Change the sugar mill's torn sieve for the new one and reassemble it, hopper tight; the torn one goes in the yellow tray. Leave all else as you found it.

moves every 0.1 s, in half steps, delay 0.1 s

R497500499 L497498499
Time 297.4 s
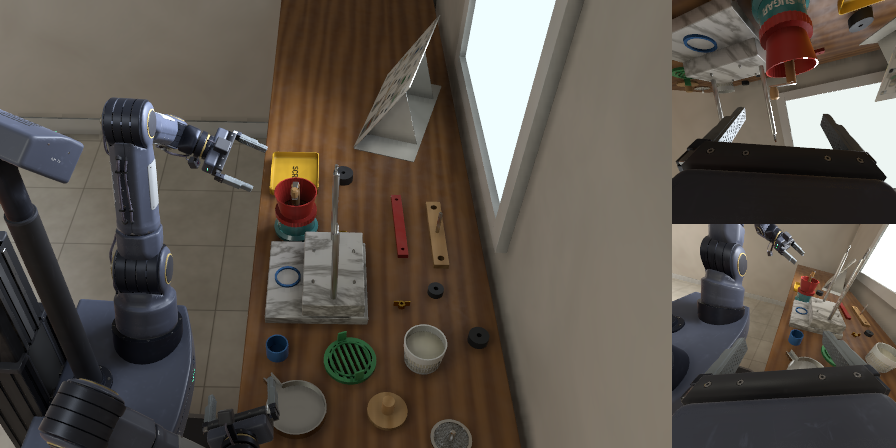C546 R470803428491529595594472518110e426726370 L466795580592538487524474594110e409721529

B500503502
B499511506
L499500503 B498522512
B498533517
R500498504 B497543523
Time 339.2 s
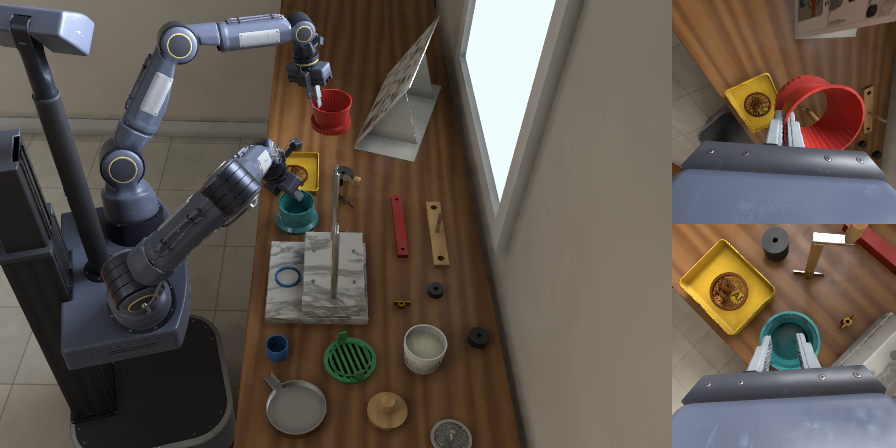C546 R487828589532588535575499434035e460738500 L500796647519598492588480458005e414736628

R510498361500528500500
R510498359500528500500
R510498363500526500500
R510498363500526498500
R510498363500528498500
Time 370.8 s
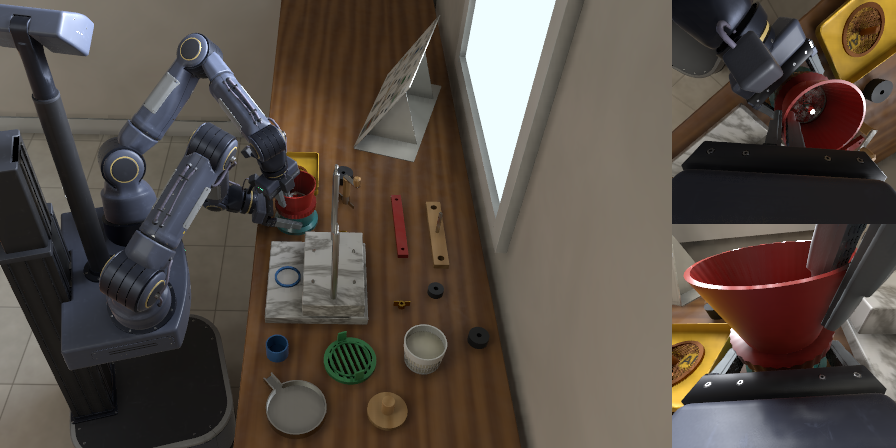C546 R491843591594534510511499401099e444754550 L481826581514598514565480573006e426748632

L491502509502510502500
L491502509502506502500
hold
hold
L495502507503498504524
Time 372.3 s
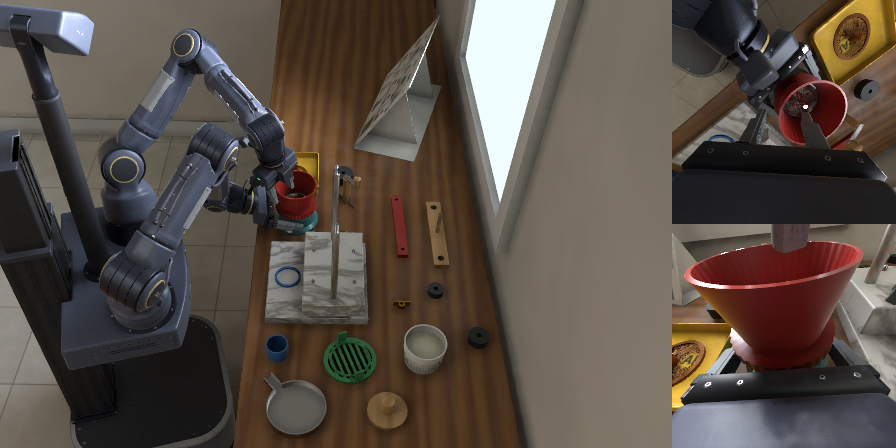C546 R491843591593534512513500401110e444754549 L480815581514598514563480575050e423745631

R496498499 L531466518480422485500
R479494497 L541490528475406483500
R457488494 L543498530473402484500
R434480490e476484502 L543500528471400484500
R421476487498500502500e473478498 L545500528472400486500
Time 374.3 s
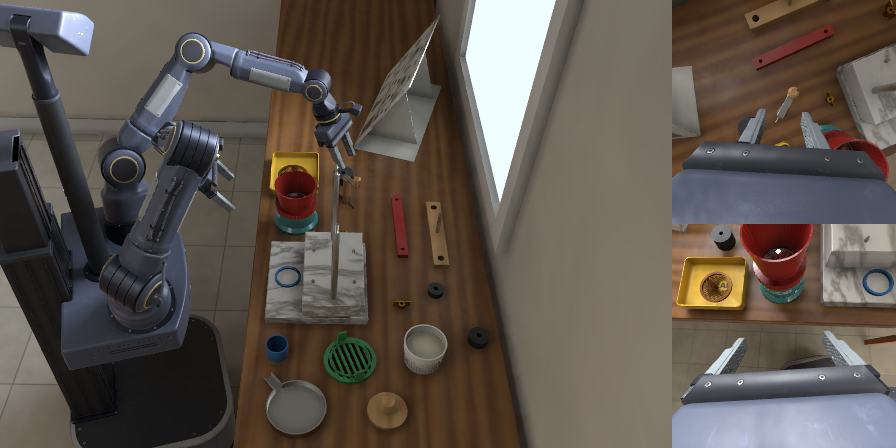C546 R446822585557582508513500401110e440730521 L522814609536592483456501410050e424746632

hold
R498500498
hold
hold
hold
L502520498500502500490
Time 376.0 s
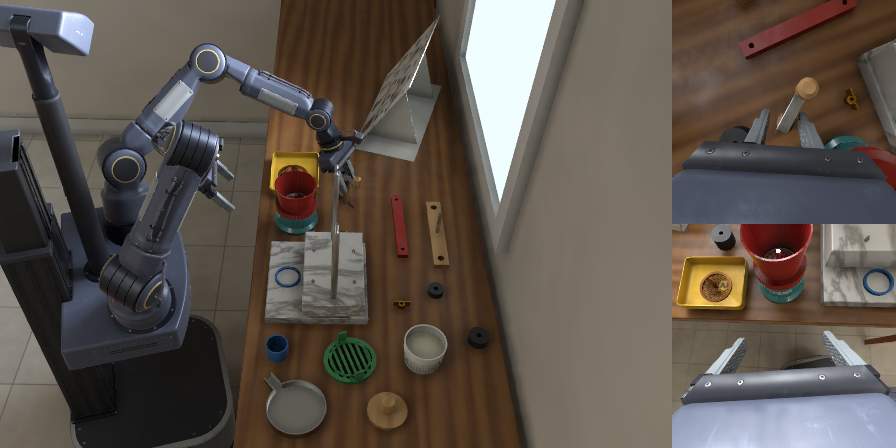C546 R446822585557582508513500401110e440730522 L524836609536592481453500412040e431756635

hold
hold
hold
hold
hold
L498480498
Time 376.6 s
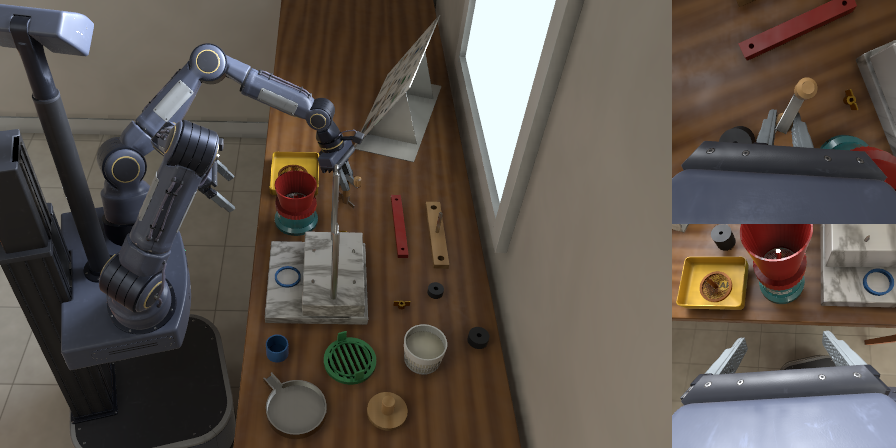C546 R446822585557582508513500401110e440730522 L524836609535592481453500412021e431756635

L498456498
L498424498
L498404498
L491388491500506500500
L477380483500514500500
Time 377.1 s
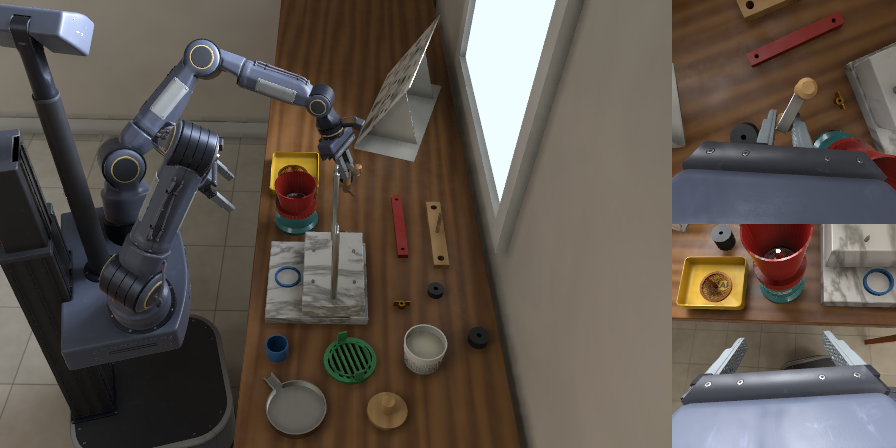C546 R446822585557582508513500401110e440730522 L524822609536592481453500412020e428751633

L451394471500526500500
L427416456500540500500
L405436445500554500500
L394458439500560500500e444478518
L392480437500562502500
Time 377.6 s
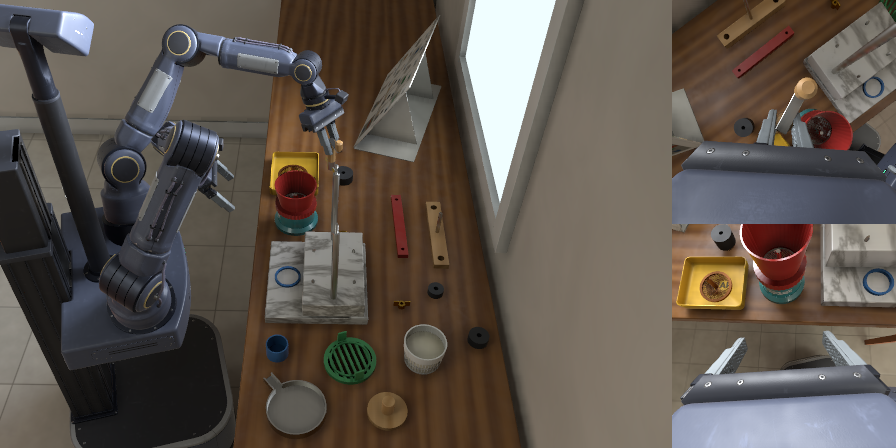C546 R446822585557582508513500401110e440730522 L510797601529591472430501428020e416741633

L399504442500558502500
L434538461498538502500
L463564479498520500500
L487566492
L495552497500502500500
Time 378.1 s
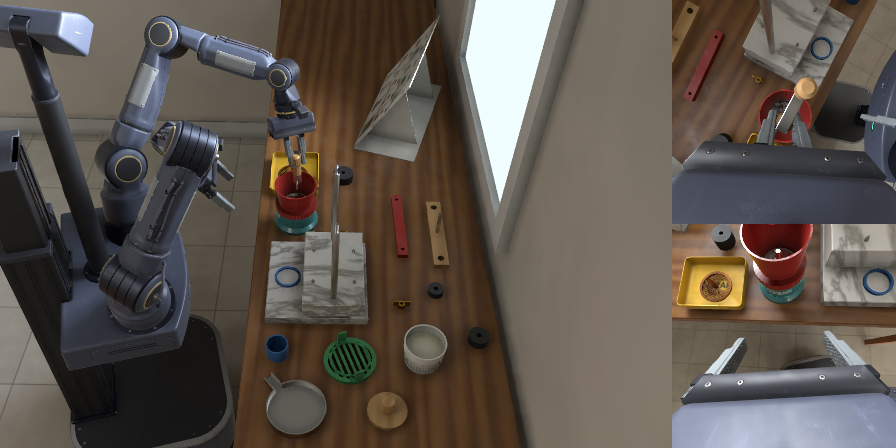C546 R446822585557582508513500401110e440731521 L489802589516591463408500462020e407739637

L498526498
L498508498
hold
hold
L499504496
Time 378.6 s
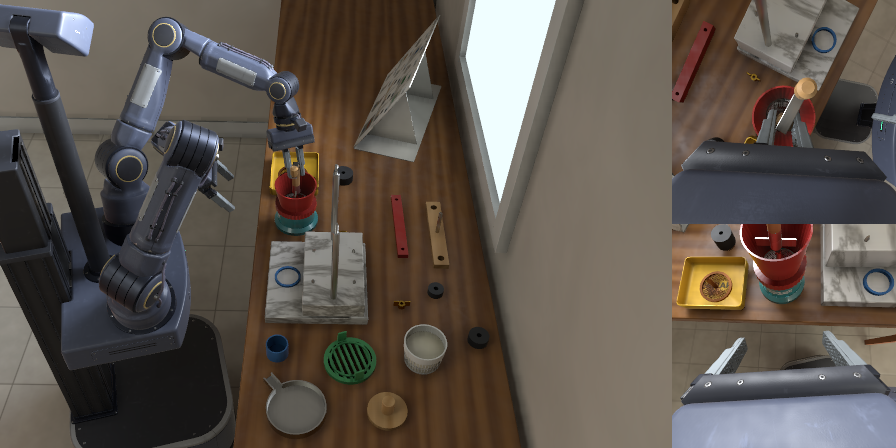C546 R446822585557582508513500401110e440731522 L489809589515591462407500463020e408740638

L497508494502500500500
L497510494
L497508496
L498510498
L500508498
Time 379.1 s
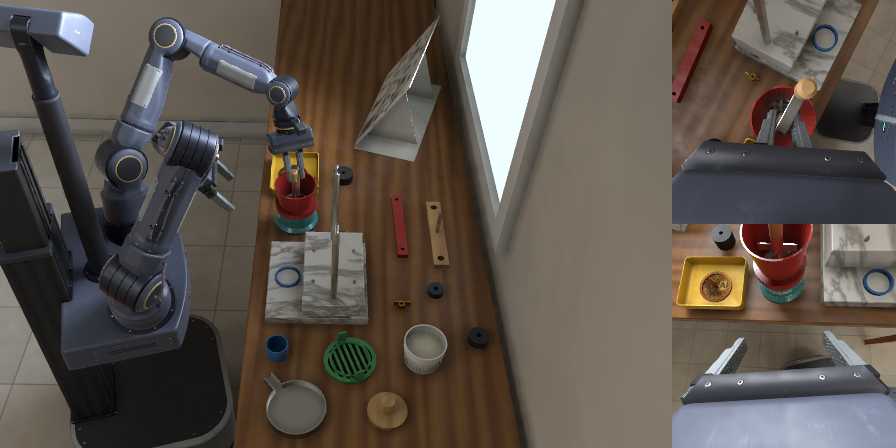C546 R446822585557582508513500401110e440731522 L489811589515592463407500463020e409740638

L500504498
hold
hold
L498506498
L498516498
L498520498
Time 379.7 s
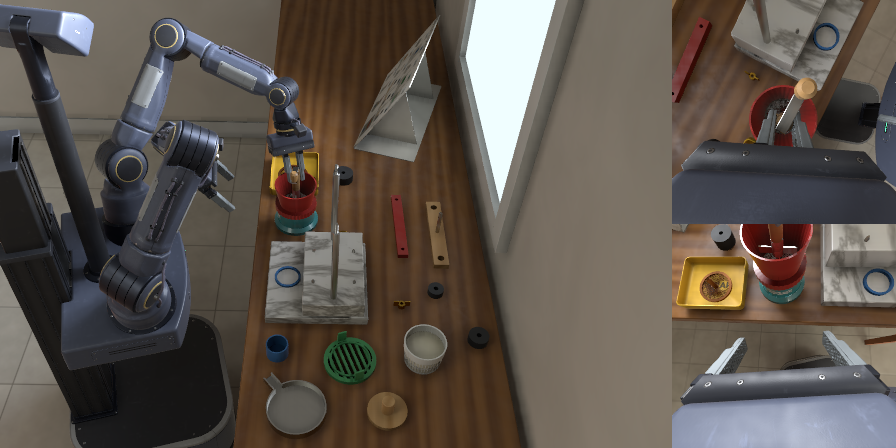C546 R446822585557582508513500401110e440731522 L489813589515592463407500463020e409741638

L500518498
L498514498
L498510498500500500530
L500506498
hold
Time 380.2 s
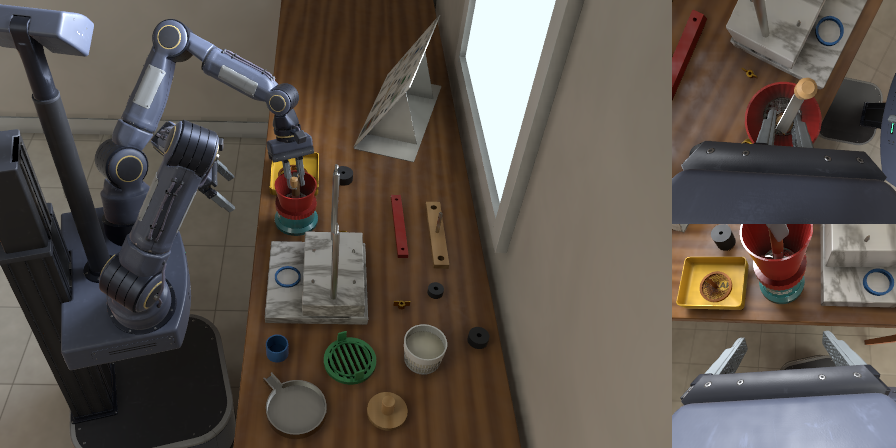C546 R446822585557582508513500401110e440731522 L489818589515592463407500463020e410742639

hold
hold
hold
hold
hold
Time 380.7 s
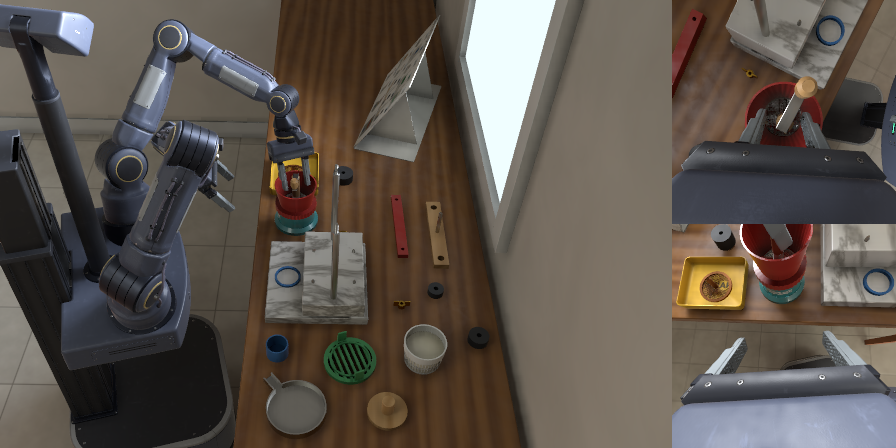C546 R446822585557582508513500401110e440731522 L489818589515592463407500463050e411742639

L498476498
L496450501
L496422503
L491406505
L468404505
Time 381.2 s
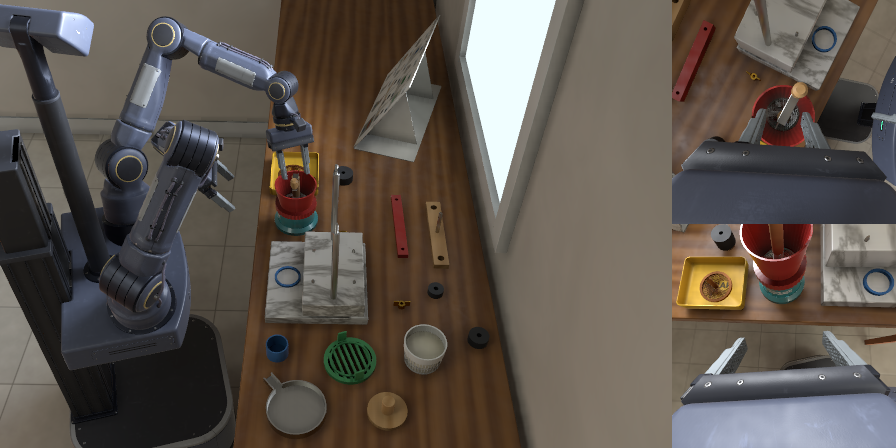C546 R446822585557582508513500401110e440731522 L488806590515592463407500462050e407739638

L441414501e436466489
L411438499
L396464497
L408480495
L437488495
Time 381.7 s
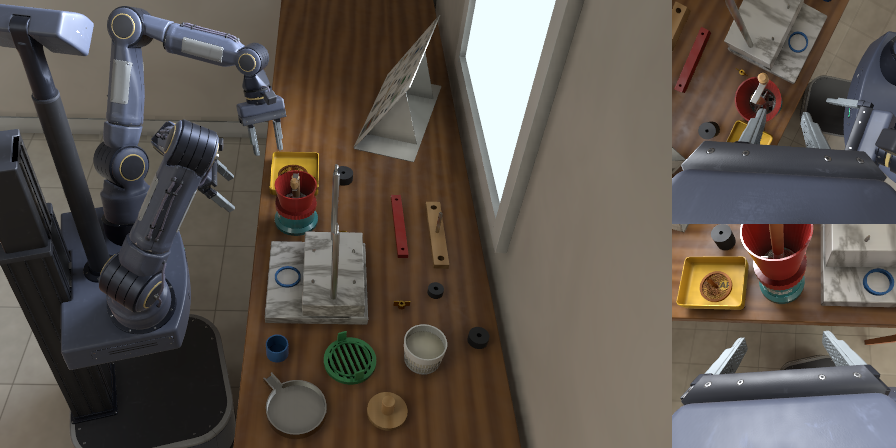C546 R446822585557582508513500401110e440730522 L469789590516592463407501462050e387729632

L465494497
hold
hold
hold
R498498498
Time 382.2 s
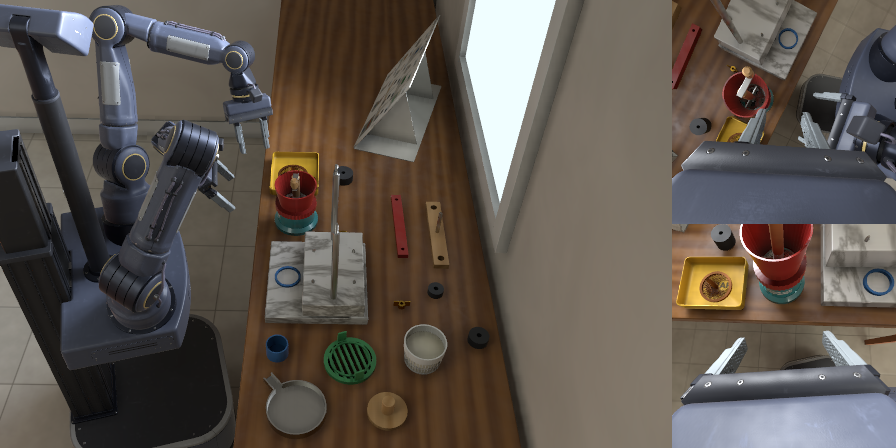C546 R446822585557582508513500401110e440731522 L463789590515592463407500463050e378725627

hold
hold
hold
hold
hold
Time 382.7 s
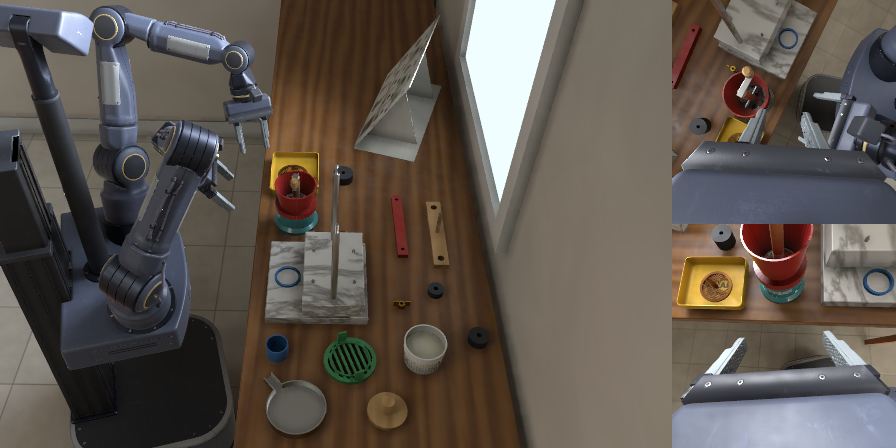C546 R446822585557582508513500401110e440730522 L463789590515592463407500463050e378725627

hold
hold
hold
hold
hold
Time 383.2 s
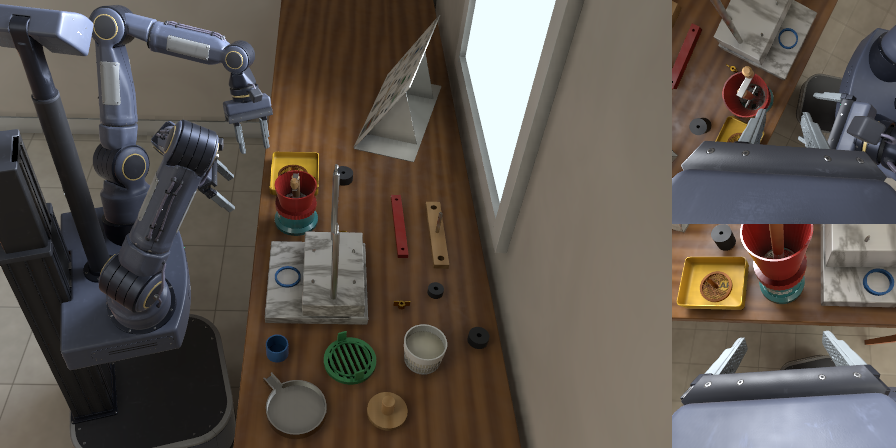C546 R446822585557582508513500401110e440731522 L463789590515592463407500463050e378725627

done
